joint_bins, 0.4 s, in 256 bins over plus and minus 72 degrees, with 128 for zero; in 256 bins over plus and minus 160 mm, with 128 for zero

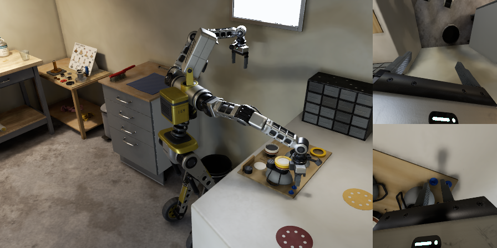R joints 13 108 -58 60 -49 64 -13, 201 -731 55, 2 -2 -100, -63 -78 0, 28. L joints 143 7 -122 64 -34 98 -134, 444 47 372, 0 0 -100, 0 100 0, 110. Torso joints 401. Base. Camera -898 -1607 1160, 43 75 -50, 86 -51 -4

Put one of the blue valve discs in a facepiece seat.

122 127 132 125 131 129 187 65 128 128 128 128 128 128 128 255 129 128 128 128
